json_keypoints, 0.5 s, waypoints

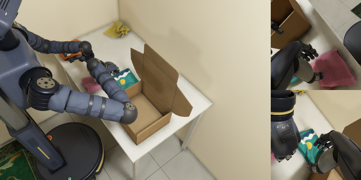R 422 -51 953, 0 0 -100, 93 38 0, 50, tips 15 14 124, 21 79 125, 4 79 125, -12 80 122, -27 82 109. L 366 47 868, 1 22 -97, -1 97 22, 45, tips 15 -17 125, 21 -77 126, 4 -77 125, -13 -77 122, -27 -80 109. Base. Camera 79 -804 1933, 34 48 -81, 81 -58 0
{"right": {"points": [422.1, -51.2, 1073.0, 389.8, -64.2, 952.9, 455.0, -37.7, 953.1], "thumb": [15.2, 14.0, 124.0], "index": [21.2, 79.3, 125.4], "middle": [3.8, 79.5, 125.4], "ring": [-12.5, 80.1, 121.9], "little": [-27.3, 81.7, 109.4]}, "left": {"points": [364.8, 19.9, 984.9, 365.1, 78.5, 875.2, 365.9, 15.0, 860.6], "thumb": [14.8, -16.7, 124.5], "index": [20.8, -76.8, 125.6], "middle": [3.9, -77.0, 125.4], "ring": [-12.6, -77.3, 121.8], "little": [-27.2, -79.7, 109.3]}, "base": [0.0, 0.0, 0.000]}

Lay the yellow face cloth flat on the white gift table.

{"right": {"points": [422.0, -51.1, 1073.0, 389.4, -64.3, 952.9, 455.2, -37.5, 953.1], "thumb": [14.6, 13.0, 124.8], "index": [21.2, 79.4, 125.3], "middle": [4.4, 79.7, 125.3], "ring": [-12.9, 80.0, 122.0]}, "left": {"points": [374.0, 80.7, 1027.3, 372.8, 122.5, 910.0, 375.4, 56.4, 905.2], "thumb": [14.9, -16.3, 124.5], "index": [20.7, -76.6, 125.5], "ring": [-13.2, -77.5, 122.4], "little": [-27.6, -79.3, 109.3]}}
